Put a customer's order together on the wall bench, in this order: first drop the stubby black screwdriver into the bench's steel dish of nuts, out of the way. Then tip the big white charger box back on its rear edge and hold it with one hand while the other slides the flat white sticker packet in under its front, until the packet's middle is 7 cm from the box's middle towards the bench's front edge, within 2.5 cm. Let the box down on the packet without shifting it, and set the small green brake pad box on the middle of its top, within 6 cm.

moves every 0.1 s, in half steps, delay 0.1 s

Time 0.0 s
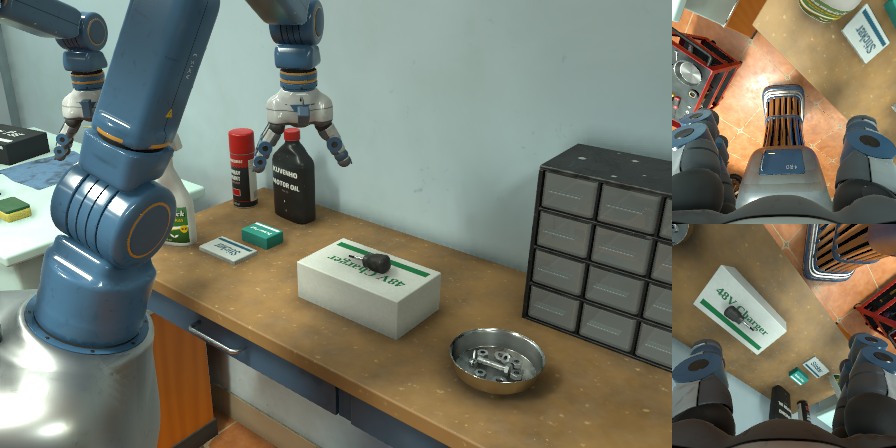C524 R484591520500600500400500493115t500428616i515570617m485570617e461506453 L384600565500600500600500507114t500572616i515429617m485429617e358524496

hold
R506502501500512500500t500505500i500494500m500494500 L510508501501508496500
R515504504500530500500t500511500i500488500m500488500 L529522502505518489500
R525510509500548500500t500511500 L547538506507530481500
R534514511500564500500t500510499i500490499m500490499 L564550507511540474500
R540514513500574500500t500510499i500490499m500490499 L574552506514542470500
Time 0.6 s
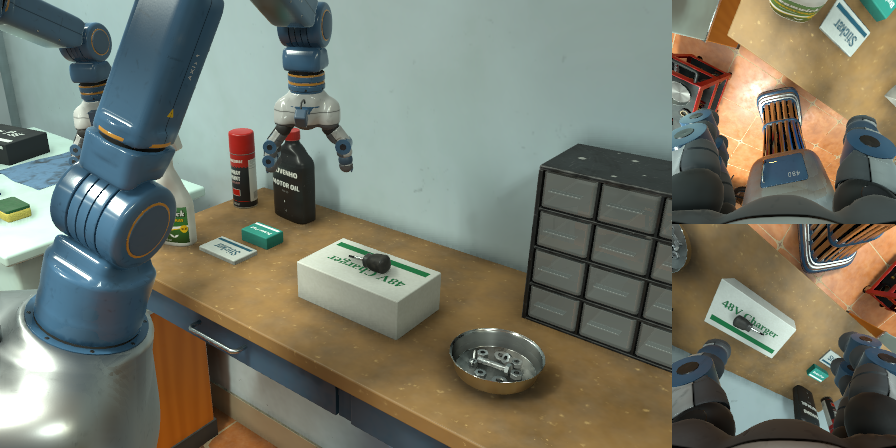C524 R488593521500600500402500520099t500438617i515560618m485560618e462507455 L392606566511599503599490490114t500572616i515429617m485429617e357525497

R540514513500578500500t500511500i500489500m500489500 L577550505518542467500
R540514513500578500500t500511500i500488500m500488500 L579546503522542467500
R540514513500576500500t500512500i500488500m500488500 L579540503526540468500
R538514513500576498500t500501500i500499500m500499500 L579534503532536467500
R540514513500578498500t500503500i500497500m500497500 L579530505536532467500
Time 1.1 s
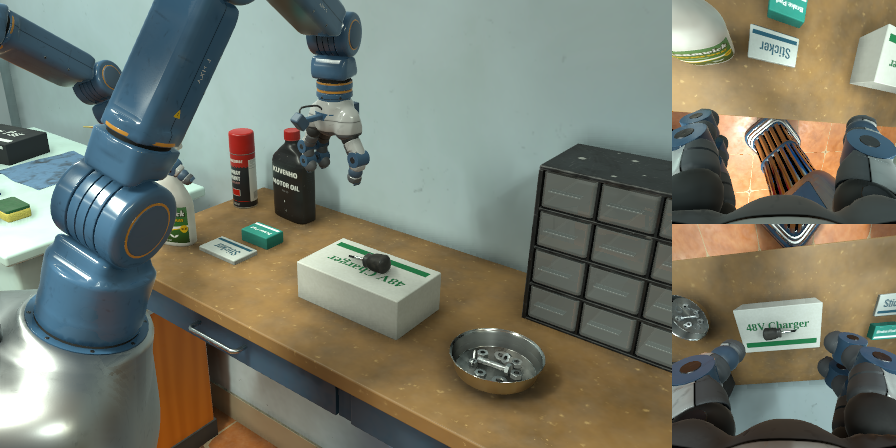C524 R499597525500600500441500580070t500453616i515545617m485545617e466510462 L413619567542590511580469449114t500572616i515429617m485429617e352532504

R538514513500576500500t500502500i500497500m500497500 L578524509538528468500
R538514511500576500500t500504500i500495500m500495500 L575518514543522472500
R540516513502576500500t500505500 L568512521549516475500
R540514513502578498500t500502500i500499500m500499500 L556508528554508478500
R540514511500578498500t500505499i500496499m500496499 L541504537555500486500
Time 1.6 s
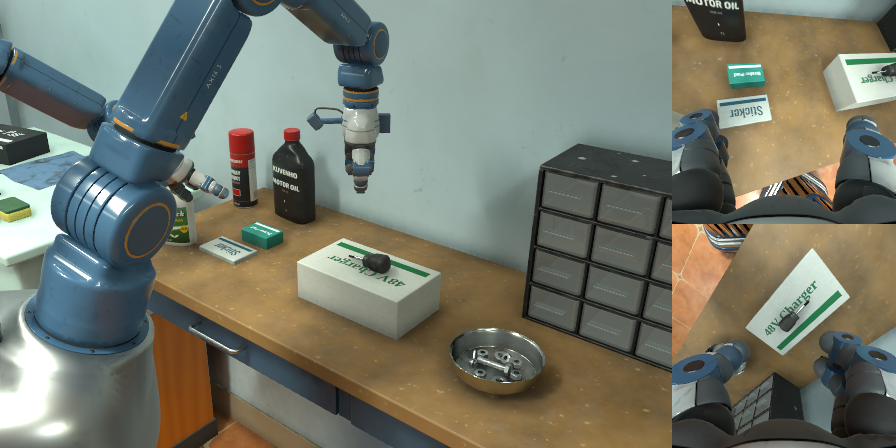C524 R510601528500600500510500600063t500456616i515542618m485542618e470514469 L433625570567568530559477422114t500572616i515429617m485429617e346544512

R538514513500576500500t500501500i500499500m500499500 L526502543554492496500
R534512511500564500500t500504499i500497499m500497499 L512500541547488504500
R527510506500548500500t500500501i500501500m500501500 L498500533533488507500
R514504502502530500500t500499500 L493500519519490505500
Rt500499500i500501500m500501500
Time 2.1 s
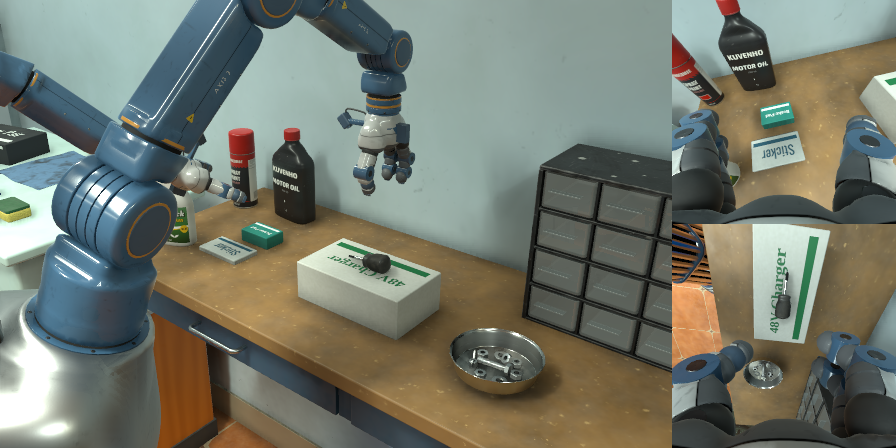C524 R519604531500600500563501577058t500459616i515540617m485540617e473519476 L437626580564549559564508423114t500572616i515429617m485429617e351550515

R498498500
hold
hold
R500504500 L500504500
R500516498e502516500 L500514500e508512497
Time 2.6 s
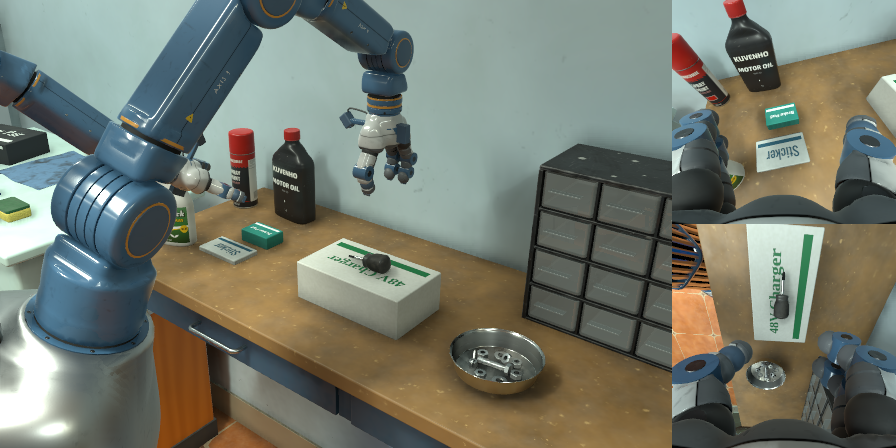C524 R519604531500600500565500576060t500458616i515541617m485541617e473519476 L437626581563548560565509425114t500572616i515429617m485429617e353550514

R500530498e502534498 L500530500e508526497
R502542498e502544500 L500544500e502542500
R502550500e503546504 L500550500e500550502
R500550500e503546504 L500548500e500548502
R500546498e500544502 L500544498e500544502
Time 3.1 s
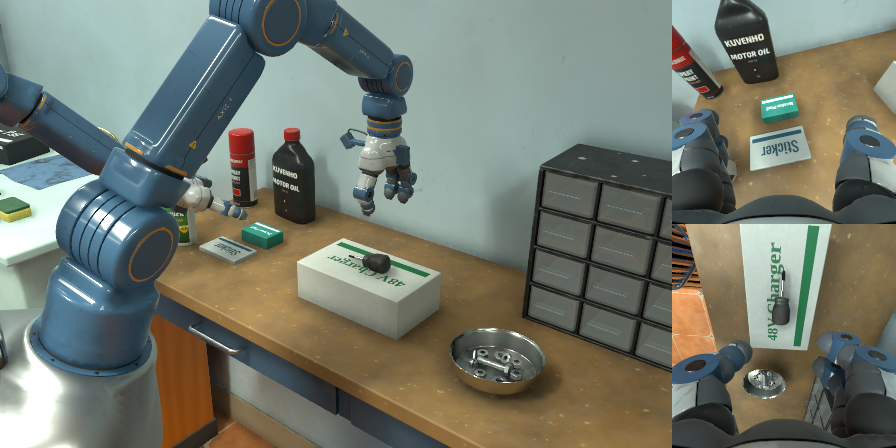C524 R519615531500600500565500576060t500458616i515541617m485541617e474528477 L437637581563549560565509424114t500572616i515429617m485429617e354558515

R500540498e500542500 L500540498e500540500
R500538498e500542500 L500540498e500542500
R500540500e500542500 L500540500e500542500
R500540500e500542500 L500540500e500542500
R500538500e500542500 L500538500e500540500
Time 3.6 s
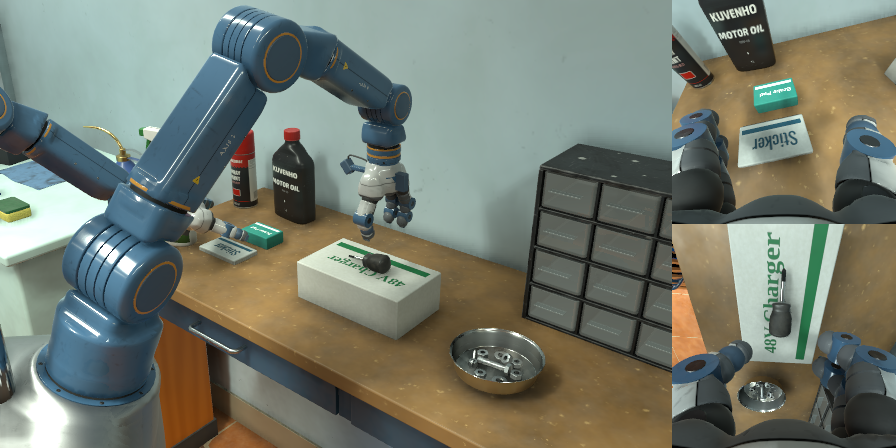C524 R519627531500600500565500576060t500458616i515541617m485541617e474540477 L437648581563548560565509425114t500572616i515429617m485429617e354570515

R500530498e500540498 L500530500e499534496
R500518498e499526496 L500516498e499520496
Le500506498
hold
L500502500
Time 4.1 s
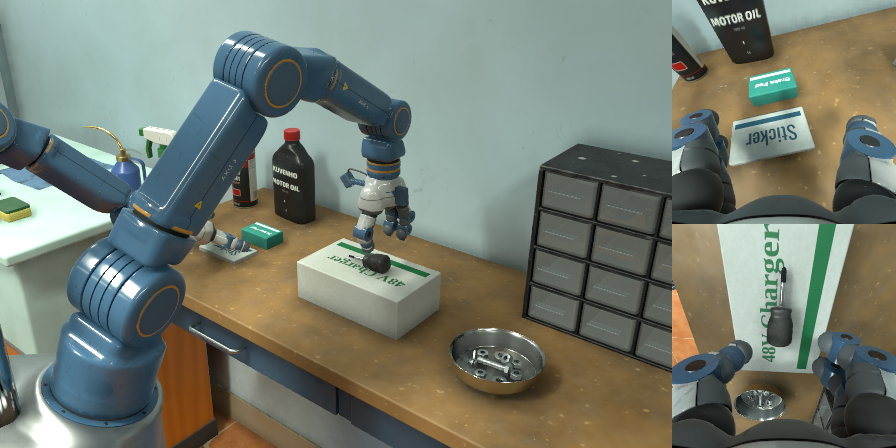C524 R519632531500600500565500576060t500458616i515541617m485541617e473548476 L437653581563548561565509425114t500572616i515429617m485429617e354577514

hold
hold
R498514498500502500500t500505500i500495500m500495500
R496528499t500502500i500498500m500498500 L500500498
R497538496498504500500
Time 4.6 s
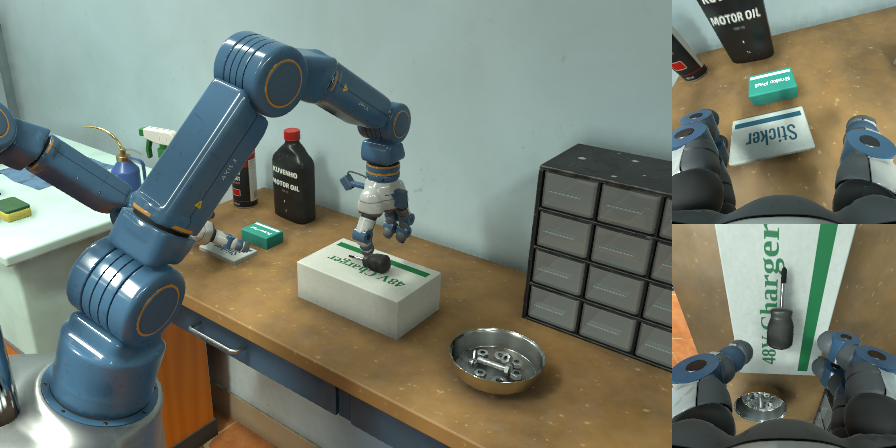C524 R519634531500600500565500576057t500460616i515539617m485539617e474548476 L437654581563548560565509425114t500572616i515429617m485429617e354578514

R497542496t500501500
R495538497500502500500t500504499i500497500m500497500
R498528498502502500500t500501500i500500501m500500501
R498514498t500503500i500498500m500498500
Rt500501500i500498500m500498500
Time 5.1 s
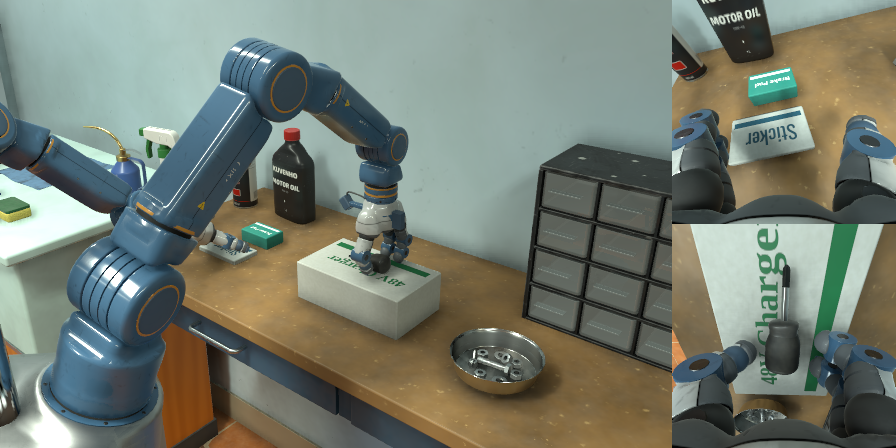C524 R518644530500600500567500574053t500462616i515538617m485538617e475550479 L437654581563548560565509425114t500572616i515429617m485429617e354578514

Rt500502500
Rt500500501
Rt500502500i500498500m500498500
Rt500507500i500492500m500492500
R500500500t500512500i500488500m500488500
Rt500512500i500488500m500488500
Rt500511500i500488500m500488500
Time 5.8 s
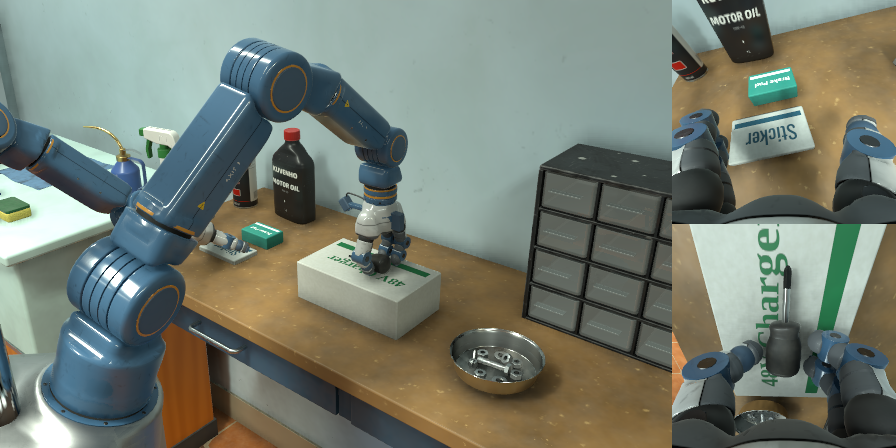C524 R518644530500600500567500574037t500470616i515529618m485529618e475550479 L437654581563548560565509425114t500572616i515429617m485429617e354578514

Rt500504499i500497499m500497499
Rt500508496i500495497m500493496
Rt500513492i500491494m501488493
Rt500513492i500490495
Rt500514493i500488495m501485494
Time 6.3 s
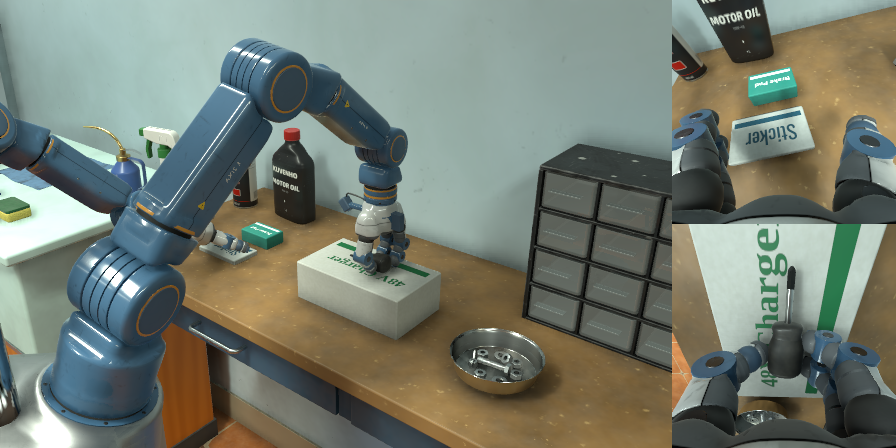C524 R518644530500600500567500574028t500475615i515525617m484527617e475550479 L437654581563549560565509425114t500572616i515429617m485429617e354578514

Rt500509496i500491497m501488496
Rt500508497
Ri499491497
R502494498
R505474493
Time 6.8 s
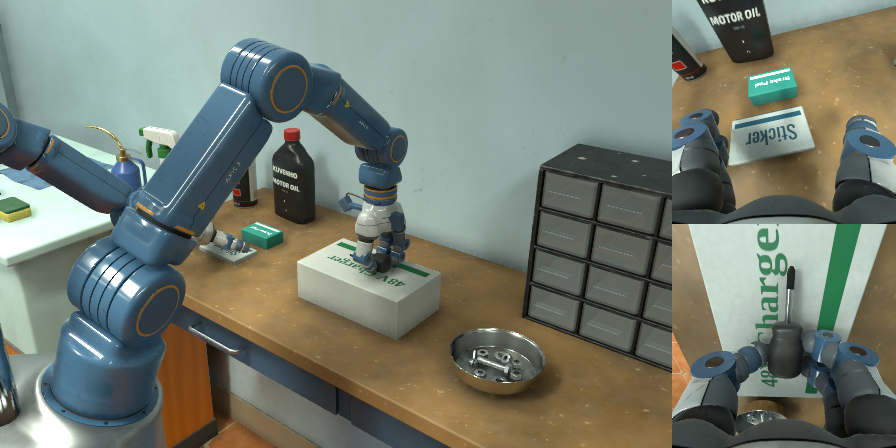C524 R518644530500600500567500574028t500475615i515525617m484526618e475550479 L437654581563549560565509425114t500572616i515429617m485429617e354578514

R512456482500504500500
R528460458500522500500
R545476431500540500500t500510496m502488495
R557488415500548500500t500511495i500490495m502487494
R562496411500548500500t500513494i499489495m502486494
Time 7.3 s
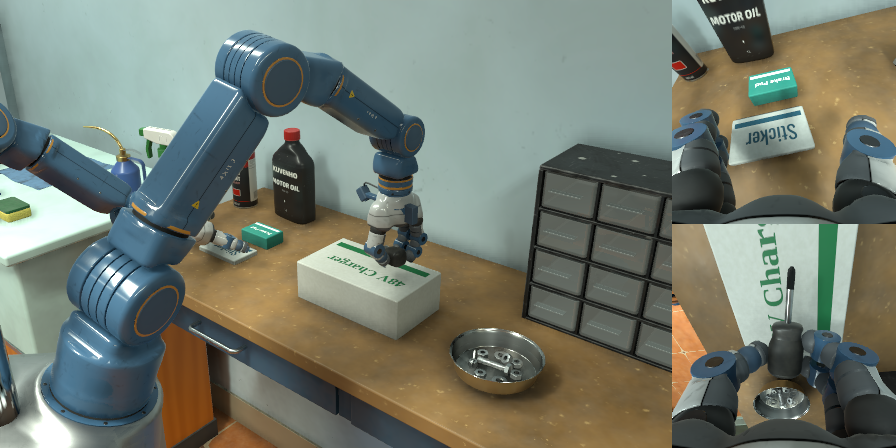C524 R525636519500600500581500559028t500475615i515525617m484526618e474547473 L437654581563548560565509425114t500572616i515429617m485429617e354578514

R564502408500548500500i499488494m502485493
R564508408500548500500
R562512409500548500500
R562518409500548500500
R560524411500548500500
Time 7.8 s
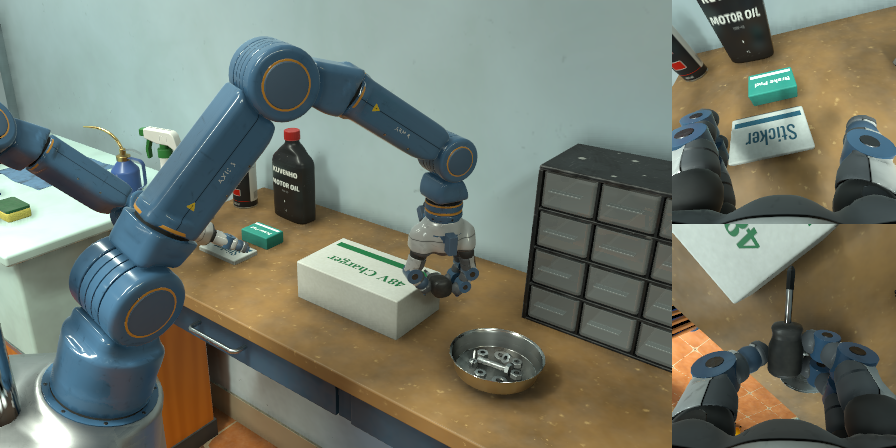C524 R542638494500600500599500517027t500475615i515524617m484526618e478547467 L437654581563549560565509425114t500572616i515429617m485429617e354578514

R560528413498548500500
R559530413498548500500
R555534420500544498500
R542538440500534498500
R525542462500520500500
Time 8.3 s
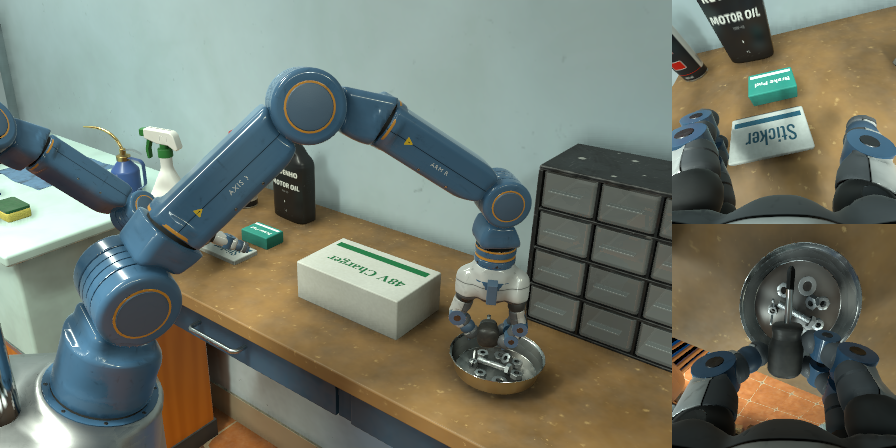C524 R557647471500600500596500473027t500475615i515524617m484526618e488556466 L437654581563549560565509425114t500572616i515429617m485429617e354578514

R511542480500510500500
R505540493
R500524498
hold
hold
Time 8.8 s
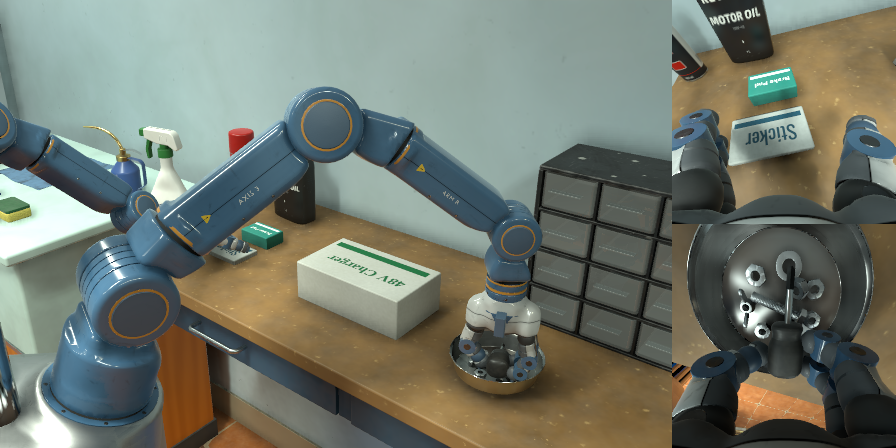C524 R560656467499600500594500467027t500475615i515524617m484526618e494562466 L437654581563549560565509425114t500572616i515429617m485429617e354578514

hold
R502500500t500510496i499491496m502489495
Rt500503499i500497499m501496499
Rt500499500i500501500m500501500
Rt500499500i500501500
Rt500499500i500502500m500502500
